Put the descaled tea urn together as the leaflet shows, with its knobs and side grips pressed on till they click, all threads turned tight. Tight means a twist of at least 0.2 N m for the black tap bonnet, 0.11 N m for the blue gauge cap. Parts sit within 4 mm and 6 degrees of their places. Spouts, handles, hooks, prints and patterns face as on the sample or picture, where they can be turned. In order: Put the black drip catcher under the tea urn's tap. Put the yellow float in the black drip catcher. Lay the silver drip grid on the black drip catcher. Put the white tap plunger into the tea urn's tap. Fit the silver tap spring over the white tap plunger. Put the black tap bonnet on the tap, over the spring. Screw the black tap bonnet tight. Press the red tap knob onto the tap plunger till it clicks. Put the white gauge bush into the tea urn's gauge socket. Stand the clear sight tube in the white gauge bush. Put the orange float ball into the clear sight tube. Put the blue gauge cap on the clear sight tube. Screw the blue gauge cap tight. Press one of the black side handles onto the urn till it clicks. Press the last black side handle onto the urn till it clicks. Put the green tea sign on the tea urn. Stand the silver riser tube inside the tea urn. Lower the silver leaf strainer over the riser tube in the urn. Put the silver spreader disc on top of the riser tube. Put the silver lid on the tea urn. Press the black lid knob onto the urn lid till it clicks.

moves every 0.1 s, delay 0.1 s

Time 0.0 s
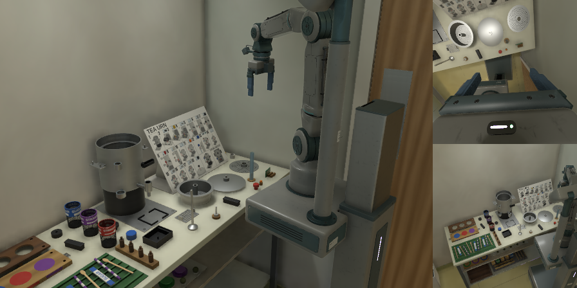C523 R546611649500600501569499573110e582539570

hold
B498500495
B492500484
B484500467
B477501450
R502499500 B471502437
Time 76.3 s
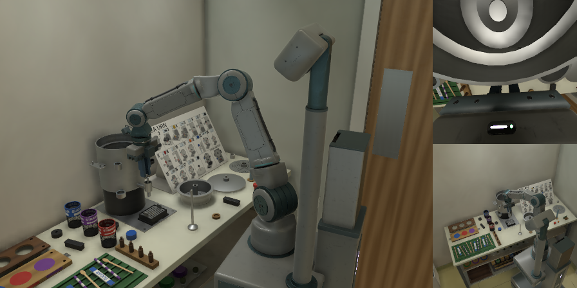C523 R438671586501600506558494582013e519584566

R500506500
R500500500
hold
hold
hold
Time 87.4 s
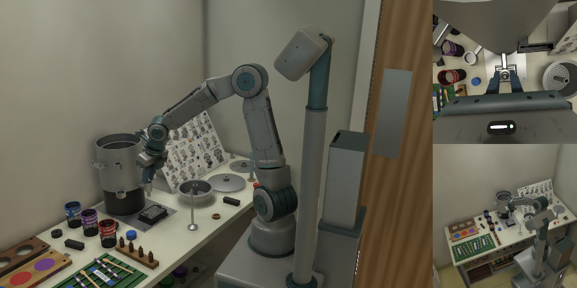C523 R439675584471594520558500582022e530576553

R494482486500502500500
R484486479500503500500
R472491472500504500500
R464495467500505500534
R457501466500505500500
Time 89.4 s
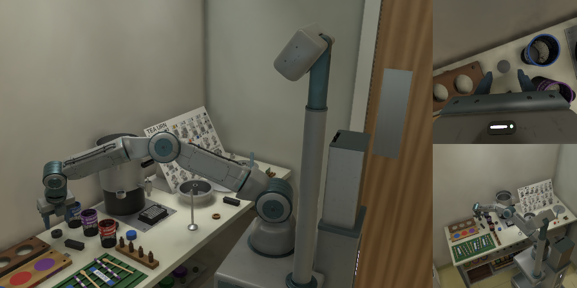C523 R364703552478594527577500564056e463630546

R497507503
hold
R500500500
hold
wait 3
R499506502
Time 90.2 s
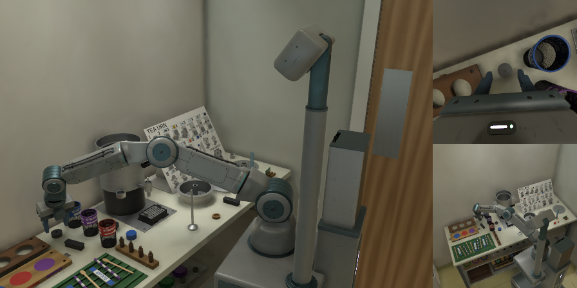C523 R363705552477594527577501564056e462632546

R497513504
R496516505e495515505
R497515504e496513505
R498510504
R499507502
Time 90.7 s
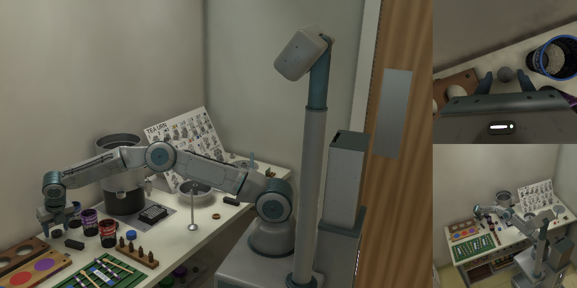C523 R362711554477594527577501564056e460637548

hold
hold
R500500500500500500477
hold
R500500500
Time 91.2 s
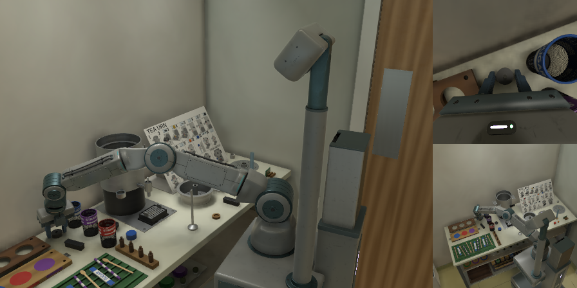C523 R361712554477594527577501564037e460638548

R500500500500500500493
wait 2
R501491500
R503481499500499500500
R510470498500496500500
R518465496500492500500
R526460494500489500500
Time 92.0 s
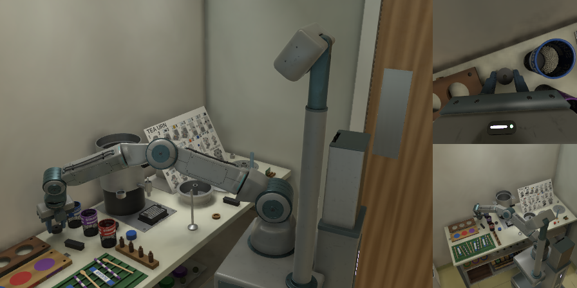C523 R364704554476594526574501567037e465627550

R532459493500488500500
R537462493500487499500
R541465494500486499500
R544469495500485499500e544457513
R546472498500485500500e547461513
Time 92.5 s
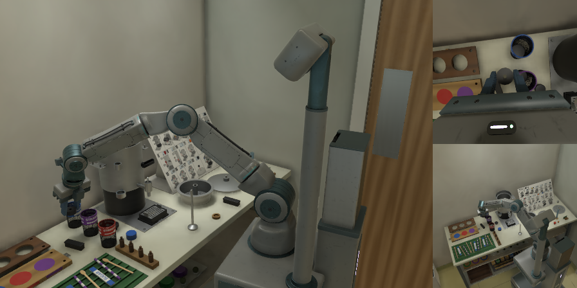C523 R380686551471593521559500581037e480606555

R548476501500484500500
R550479503500484499500
R550481508499484499500
R549484513499484499500
R548486519499483499500
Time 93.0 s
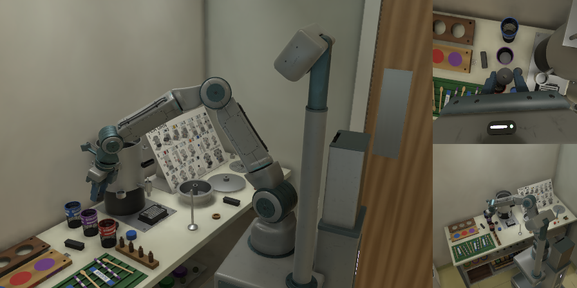C523 R408673554466593512531500595037e511585561

R546487524500483499500
R542488530500483500500e544489508
R538490534499484500500
R534493538499485500500
R529495537500485499500
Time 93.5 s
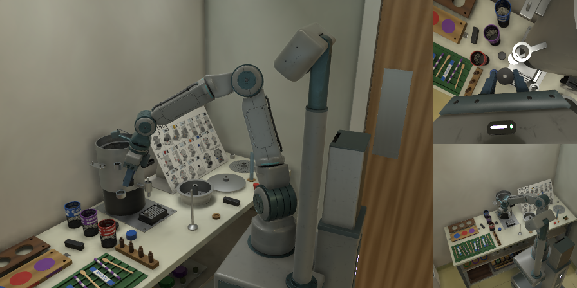C523 R430667569464593501501499600037e533579565

R524499533500487499500
R518503527500490500500
R511508517500494500500
R506509509
R502507503
